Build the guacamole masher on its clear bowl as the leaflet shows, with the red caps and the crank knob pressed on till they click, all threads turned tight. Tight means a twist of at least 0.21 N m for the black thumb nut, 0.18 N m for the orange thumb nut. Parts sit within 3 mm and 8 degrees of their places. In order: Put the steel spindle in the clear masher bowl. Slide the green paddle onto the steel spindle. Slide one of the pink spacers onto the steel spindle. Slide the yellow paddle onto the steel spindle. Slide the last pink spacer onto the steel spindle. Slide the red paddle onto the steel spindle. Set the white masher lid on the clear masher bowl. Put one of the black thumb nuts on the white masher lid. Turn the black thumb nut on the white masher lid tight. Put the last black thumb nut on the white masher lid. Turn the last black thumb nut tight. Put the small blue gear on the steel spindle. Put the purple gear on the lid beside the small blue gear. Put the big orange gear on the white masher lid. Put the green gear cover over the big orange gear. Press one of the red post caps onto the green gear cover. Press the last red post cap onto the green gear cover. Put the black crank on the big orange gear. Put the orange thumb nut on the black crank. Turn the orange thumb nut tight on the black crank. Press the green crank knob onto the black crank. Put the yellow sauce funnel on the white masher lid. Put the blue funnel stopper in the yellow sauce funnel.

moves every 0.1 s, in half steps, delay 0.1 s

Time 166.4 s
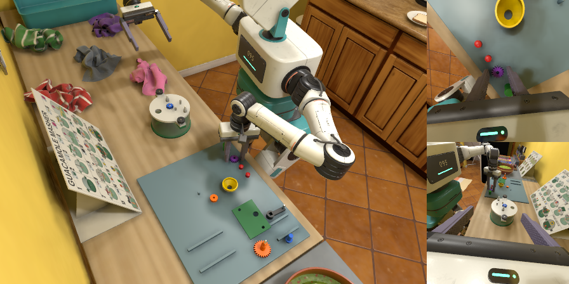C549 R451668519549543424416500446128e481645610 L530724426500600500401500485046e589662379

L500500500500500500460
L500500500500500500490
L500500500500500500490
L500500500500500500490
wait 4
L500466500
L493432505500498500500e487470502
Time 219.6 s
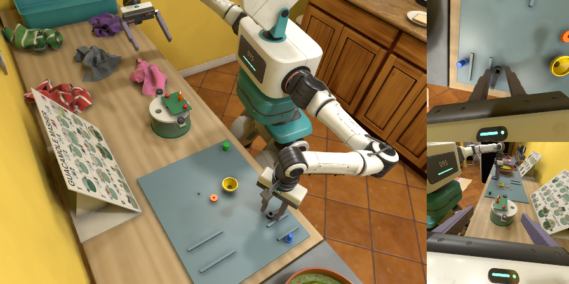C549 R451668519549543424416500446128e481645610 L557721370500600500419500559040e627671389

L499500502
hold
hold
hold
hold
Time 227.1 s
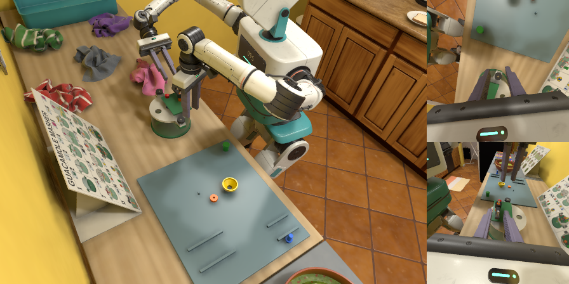C549 R469685491548543424415500447030e478646605 L491686441500600501446500416040e551630401

L540556394
L540556394
L538556394e568542461
L537556395e566538469
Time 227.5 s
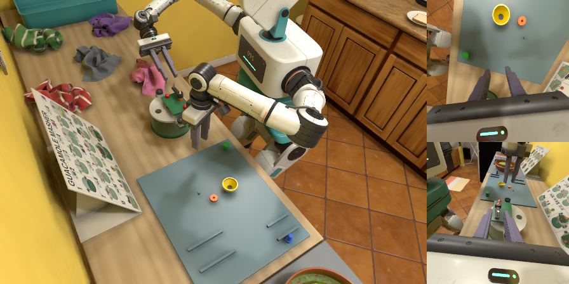C549 R469685491548543424415500447030e478646605 L500698417500600501446500416040e566641388

L539554396e563540475
L540556394e560540480
L538558398
L530554418
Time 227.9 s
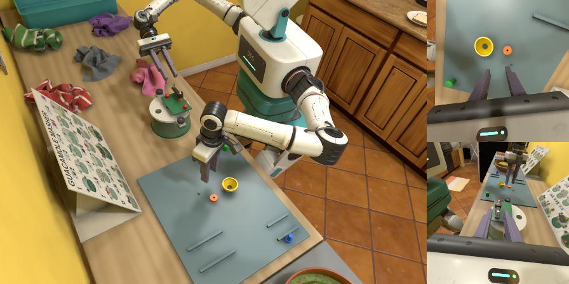C549 R469685491548543424415500447030e478646605 L508711394500600501446501416040e580650382

L520546441
L510526469
hold
L500498500
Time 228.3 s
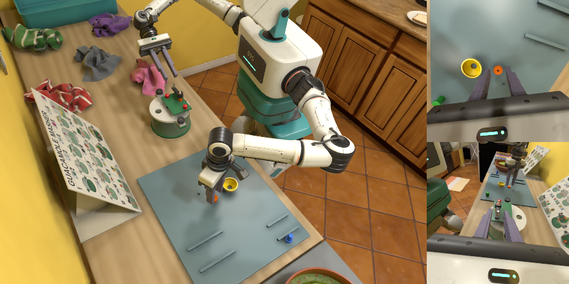C549 R469685491548543424415500447030e478646605 L512719383500600501446501416040e587655380

hold
R501502498 L500502500500502500500
R507508488 L497518501
R513516475 L496534503500500500460
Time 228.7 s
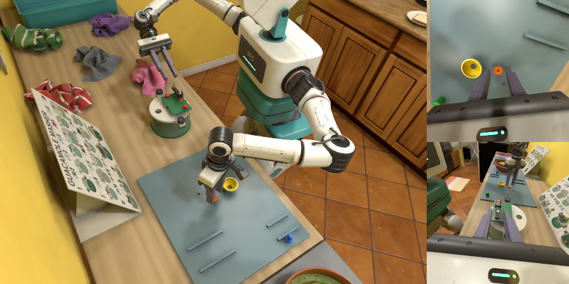C549 R469685491548543423415500447030e478646605 L512719383500600500446500416040e587655380

R515518472 L499526502
R513516475 L500510500
R509510487
R503504495
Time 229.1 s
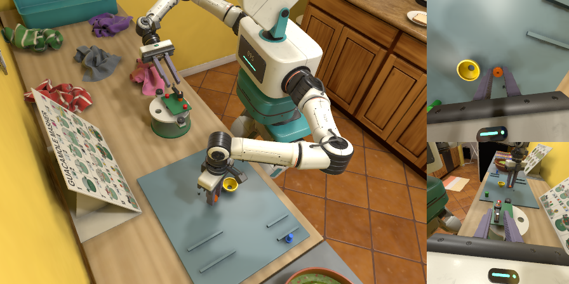C549 R472689485548543424416500446030e476647602 L512724383500600500446500416025e587657380

hold
R500498500500500500480
hold
hold
hold
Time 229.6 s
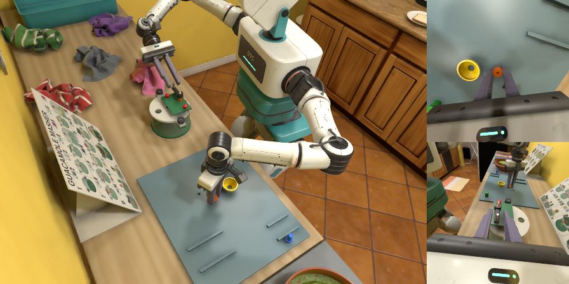C549 R472689485548543424415500447018e475647601 L512724383500600500446500416024e587657380

hold
hold
L499464502
L497428510500494500500
L486416535500476500500e480464508
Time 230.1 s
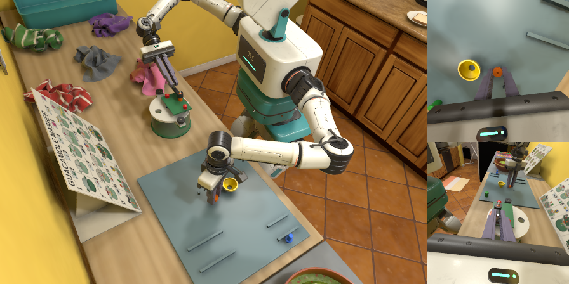C549 R472689485548543424415500447010e475647601 L512721383500600500446500416024e587656380

L476420562498456499500
L470430582498440499500
L467444593500432500500
L464452598502428501500
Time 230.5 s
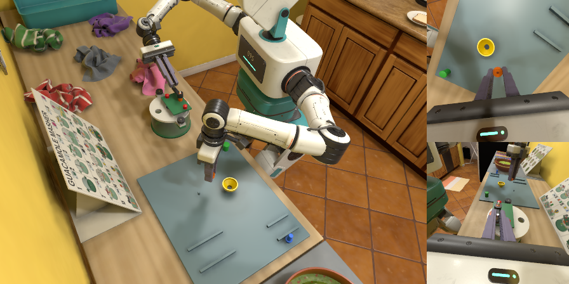C549 R472689485548543424415500447010e475647601 L507703396500600499474499404024e580648382

L463454600502426501500e443448531
L463454600502426501500e442444537
L463454600502426501500e441446543
L463454600502426501500e442448551
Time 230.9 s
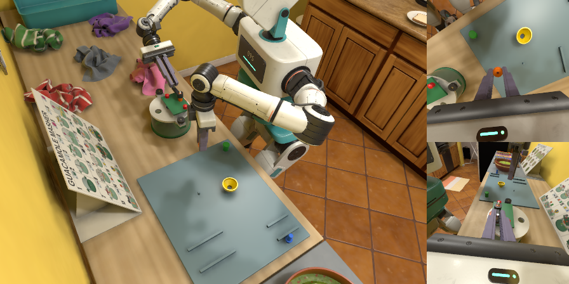C549 R472689485548543424415500447010e475647601 L499693418500600499528499404024e568637389

L463454600502424501500e444448559
L463454600502424501500e446448564
L461456599502426501500e448450572
L462456598500426500500
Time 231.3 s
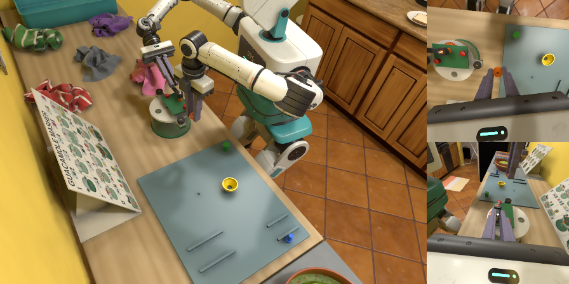C549 R472689485548543424415500447010e475647601 L491682440500600500576500435024e555625402

L464456598500426500500
L464458603502426501500
R500500500 L463470600502426501500
L469510581499438502500
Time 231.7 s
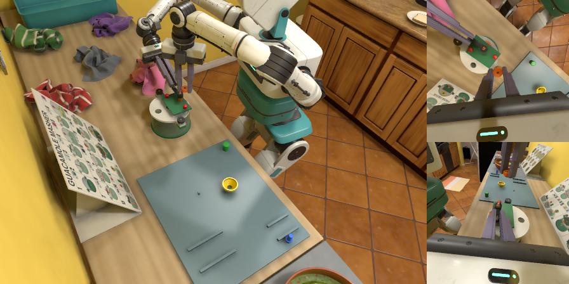C549 R472689485548543424415500447010e475647601 L483673463501600500599499486024e545615421

L478552559499456502500
L489568530502478501500
L496564507
L501538498
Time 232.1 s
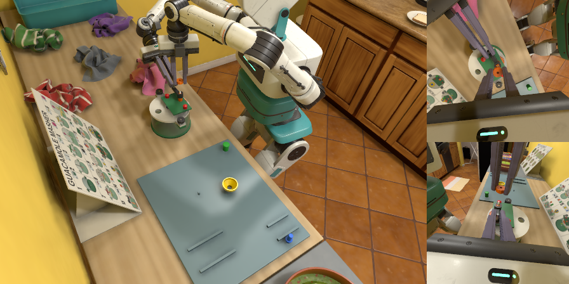C549 R472689485548543424415500447010e475647601 L478681476500600499598500520024e538615432

L501512498
hold
hold
L500506500500498500500
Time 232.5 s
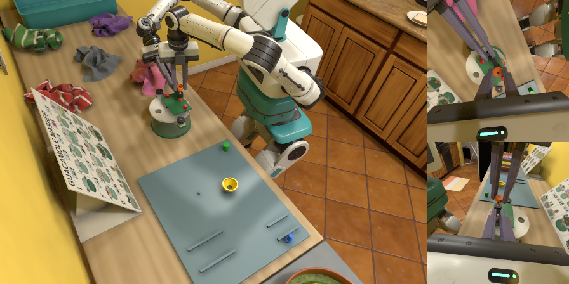C549 R472689485548543424415500447010e475647601 L478686476500600500598500520024e538616430

L500514500
L500518500
L500518500
hold
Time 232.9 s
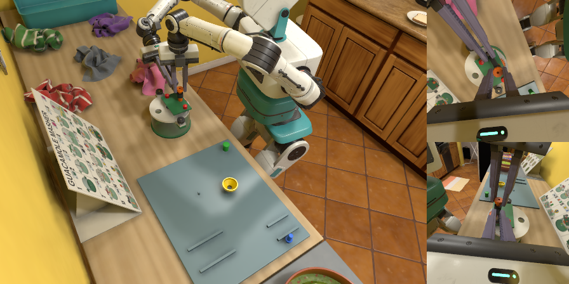C549 R472689485548543424415500447010e475647601 L478689476500600500598500521024e537617430

hold
hold
L498504499500546500500
L498504499500592500500
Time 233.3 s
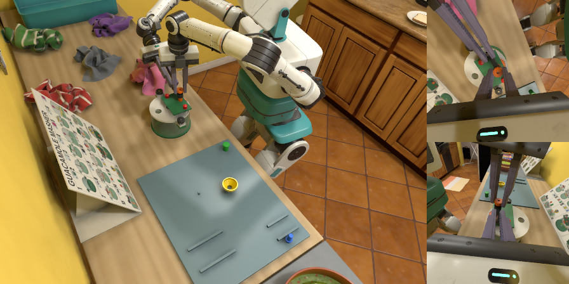C549 R472689485548543424415500447010e475647601 L478689476500600500599500516024e537617430

L500504500500608500500e488522485
L500504500500608500500
L500504500500610500500
L500504500500610500500
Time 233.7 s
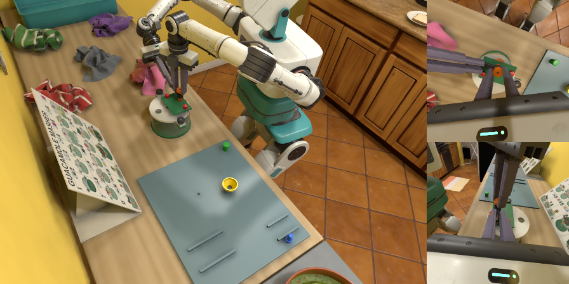C549 R472689485548543424415500447010e475647601 L478689476500600500580500440024e535622426

L500504500500610500500
L500504500500610500500
L500504500500608500500
L500504500500608500500
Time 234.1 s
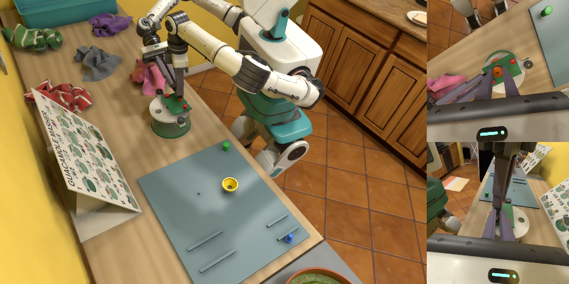C549 R472689485548543424415500447010e475647601 L478689476500600500510500401024e531628423

L500504500500610500500e492518494
L501504498500610500500
L501504498500610500500
L501504498500610500500
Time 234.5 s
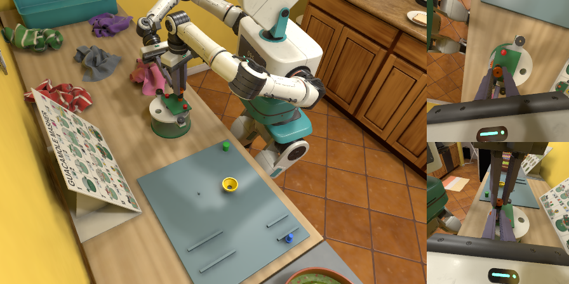C549 R472689485548543424415500447010e475647601 L478689476500600500434500425024e529632422

L500504500500610500500
L500504500500608500500
L500504500500608500500
L499504497500610500500
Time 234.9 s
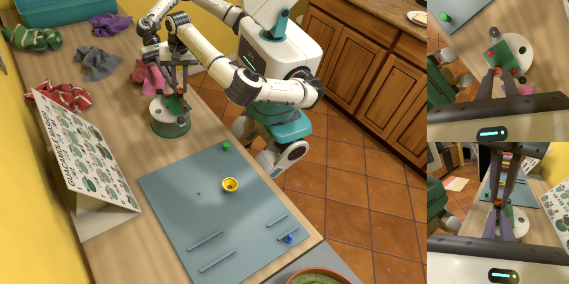C549 R472689485548543424415500447010e475647601 L478689476500600500400500497024e527637421

L498504499500610500500e500502500
L498504499500610500500e504492502
L500504500500610500500
L500504500500608500500e498502499
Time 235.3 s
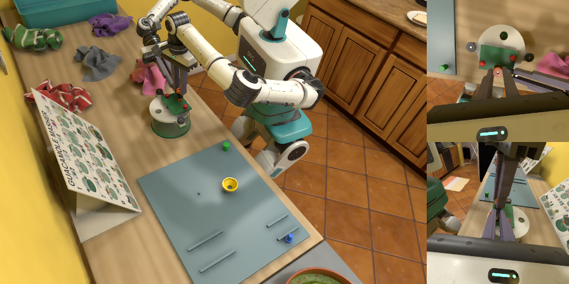C549 R472689485548543424415500447010e475647601 L478689476500600500430500572024e527639421

L498504499500608500500e503496499
L498504499500610500500
L498504499500610500500
L498504499500602500500
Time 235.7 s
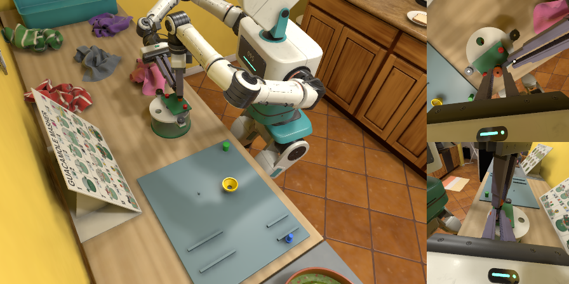C549 R472689485548543424415500447010e475647601 L478689476500600500505500600024e526639421

L499504502499564502500
hold
L499504502500504500500
hold
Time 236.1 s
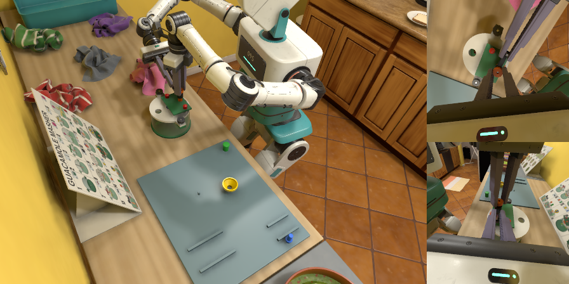C549 R473689485548543424416500446010e475647601 L478689476500600500542501591024e525642421

L500500500
hold
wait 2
L500500500500500500510
L500500500500500500509
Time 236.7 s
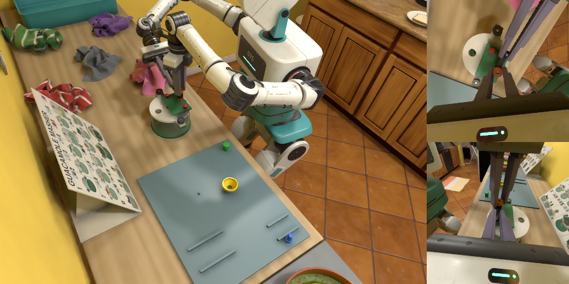C549 R472689485548543424415500447010e475647601 L478689476500600500542500591024e525642421

hold
hold
L500500500500496500500
L500502500500464500500e504488502
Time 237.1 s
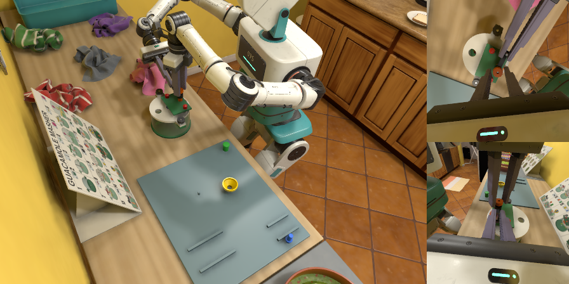C549 R472689485548543424415500447010e475647601 L478689476500600500542500591033e525642421

L499502502500422500500e516468499
L499502502502398501500
L500500500500392500500
L499500497500392500500e510478503
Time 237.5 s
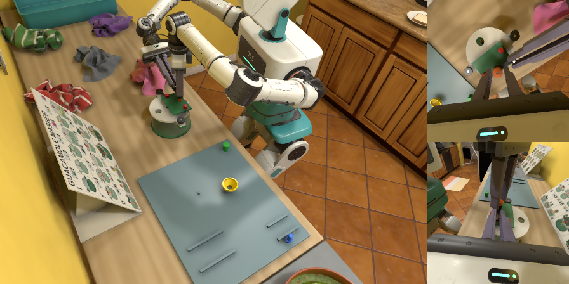C549 R472689485548543424415500447010e475647601 L478690476500600500483500599033e527637421

L498500499500392500500
L500500500500392500500
L501500503502394501500e511478506
L500500500500394500500
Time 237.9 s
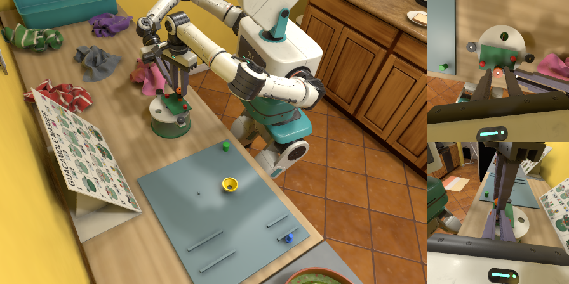C549 R472689485548543424415500447010e475647601 L478690476500600500416500555033e529633422

L500498500500392500500
L500500500500392500500
L500500500500392500500e514472507
L500500500500392500500
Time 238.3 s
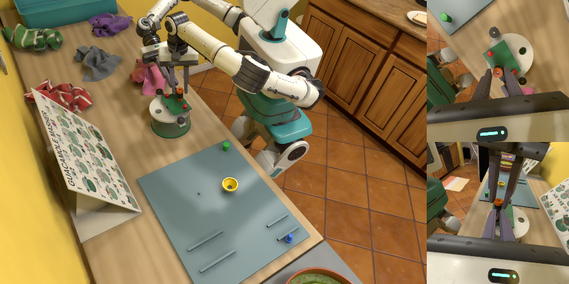C549 R472689485548543424415500447010e475647601 L478690476501600500403501476033e531628424

L502500501500394500500e509484505
L500502500500394500500
L498500499500392500500
L499498502499392502500
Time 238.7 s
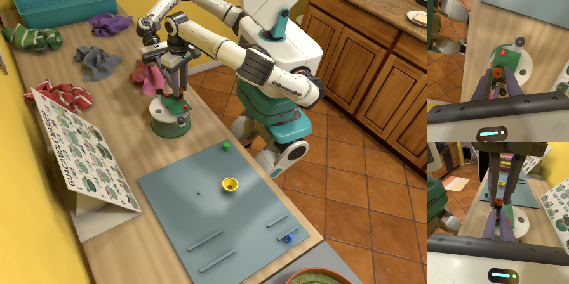C549 R472689485548543424415500447010e475647601 L478690476501600500451500413033e534624426

L502500501499394502500e517472518
L500500500500394500500
L500498500500392500500
L500500500500392500500
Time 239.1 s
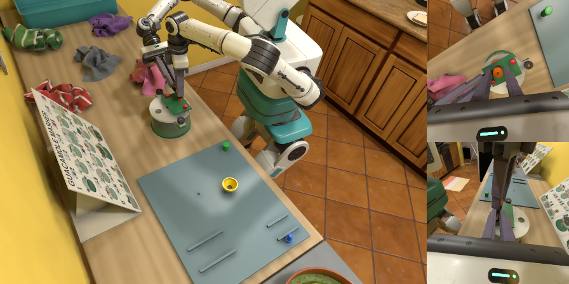C549 R472689485548543424415500447010e475647601 L478690476500600500531500405033e537618429

L500500500500392500500e516472525
L500500500500392500500
L500500500500394500500
L500500500500394500500
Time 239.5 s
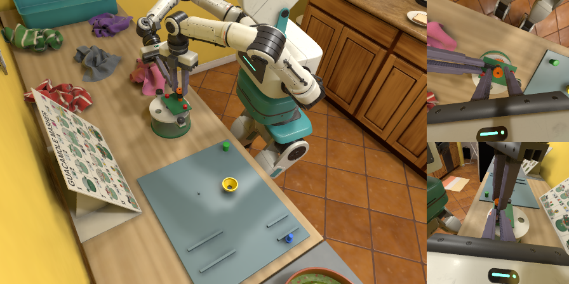C549 R472689485548543424415500447010e475647601 L478690476500600500591500458033e540612435

L500500500500396500500
L500500500500430500500
L500500500500472500500
hold
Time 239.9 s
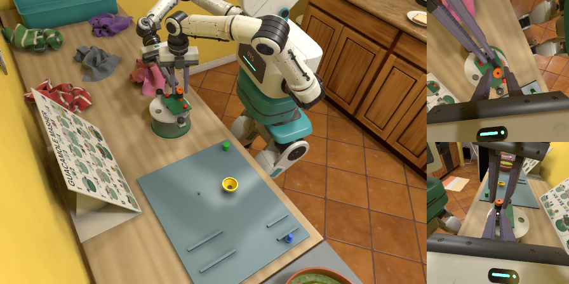C549 R472689485548543424415500447010e475647601 L478690476500600500598500519033e543608440

L500500500500502500467
hold
hold
hold
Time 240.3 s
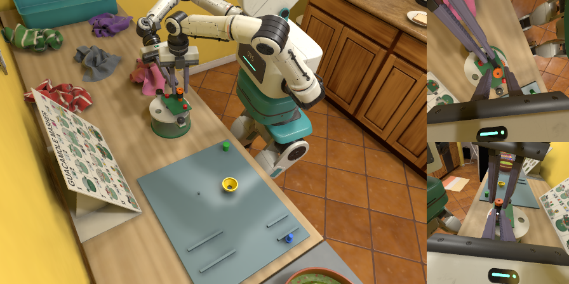C549 R472689485548543424415500447010e475647601 L478690476500600500598500519033e543608440

hold
hold
L500500500500502500500
L500500500500534500500
L500500500500578500500
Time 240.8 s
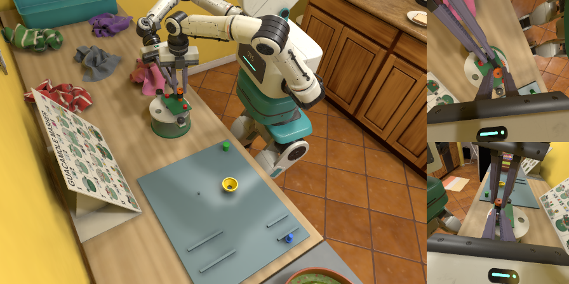C549 R472689485548543424415500447010e475647601 L478690476500600500598500518023e543608440

L500500500500600500500
L500500500500602500500
L500500500500602500500
L500500500500604500500
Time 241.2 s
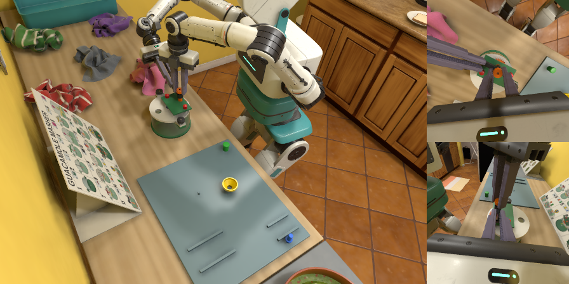C549 R472689485548543424415500447010e475647601 L478690476500600500588500453023e540613434

L500500500502604501500
L500500500502604501500
L500500500500604500500e488522485
L500500500500604500500
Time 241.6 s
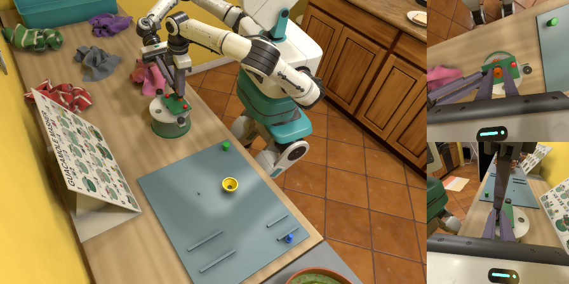C549 R472689485548543424415500447010e475647601 L478690476500600500528500404023e536619428

L500500500500604500500
L500500500500604500500
L500500500500604500500e489520490
L499500502500602500500
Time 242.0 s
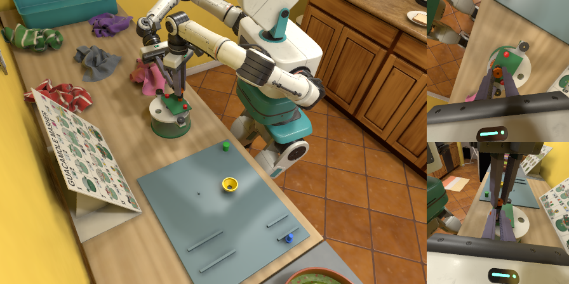C549 R472689485548543424415500447010e475647601 L478690476500600500451500413023e533624425

L499500502500602500500
L500500500500604500500
L500500500501604498500
L500500500501604498500e492518494
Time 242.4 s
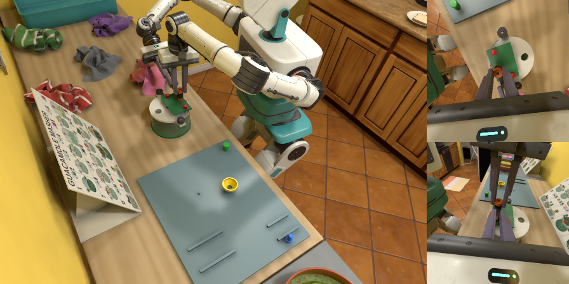C549 R472689485548543424415500447010e475647601 L478690476500600500404500473023e531629423

L500500500500604500500
L500500500500604500500
L500500500500604500500
L500500500500604500500
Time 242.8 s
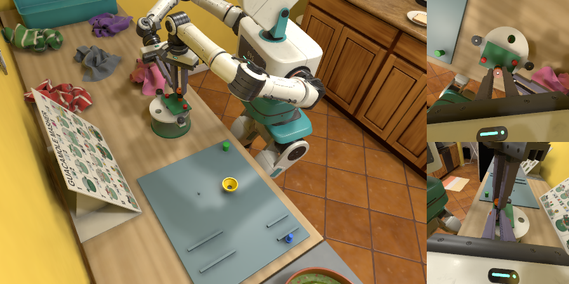C549 R472689485548543424415500447010e475647601 L478690476500600500413500550023e529634422

L502500501500604500500e495516497
L500500500500604500500
L500500500500604500500
L500500500500604500500
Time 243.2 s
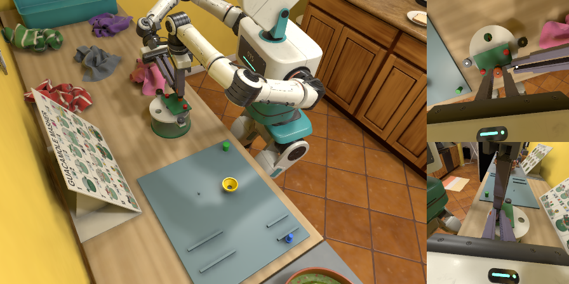C549 R472689485548543424415500447010e475647601 L478690476500600500475500597023e527638421

L500502500500604500500
L502500501500602500500e496508500
L500500500500568500500
L500500500500526500500
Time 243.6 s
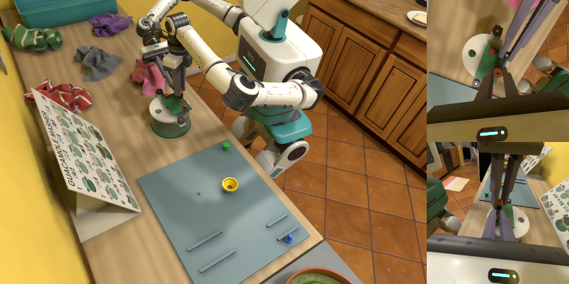C549 R472689485548543424415500447010e475647601 L478690476500600500551500586023e525642421

hold
hold
L500500500500500500510
hold
hold
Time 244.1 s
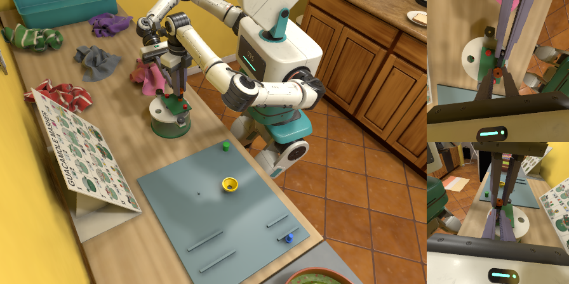C549 R472689485548543424415500447010e475647601 L478690476500600500561500579023e525642421

hold
L500500500500484500500
L500500500500444500500
L500500500500410500500
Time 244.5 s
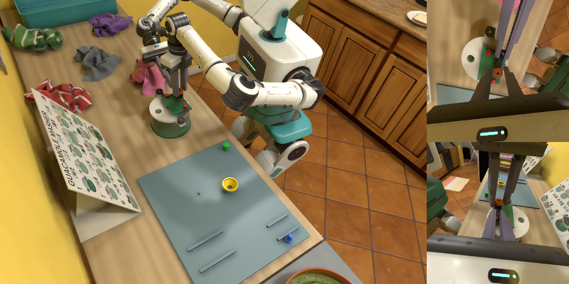C549 R472689485548543424415500447010e475647601 L478690476500600500557500582033e525642421

L500500500500398500500
L500500500500398500500
L500500500500398500500
L500500500500398500500e510478503
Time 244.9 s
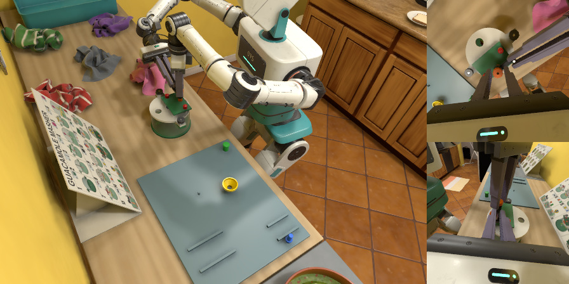C549 R472689485548543424415500447010e475647601 L478690476500600500488500599033e527639421

L500500500500398500500
L500498500500398500500
L500500500501398498500
L500500500502398501500
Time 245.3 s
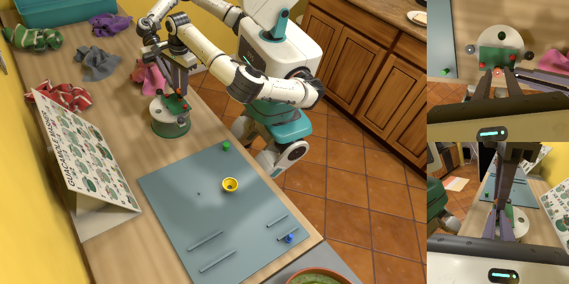C549 R472689485548543424415500447010e475647601 L478690476500600499422500562033e528635422

L500500500500398500500e513474505
L500500500500396500500
L499500502500396500500
L500500500500398500500
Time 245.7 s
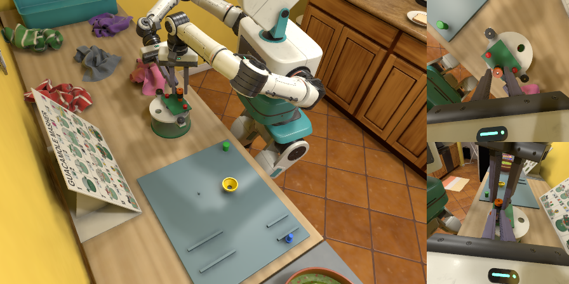C549 R472689485548543424415500447010e475647601 L478690476500600500401500488033e531630423

L500500500500398500500
L500500500500398500500
L502500501500398500500e515472510
L500498500499398502500
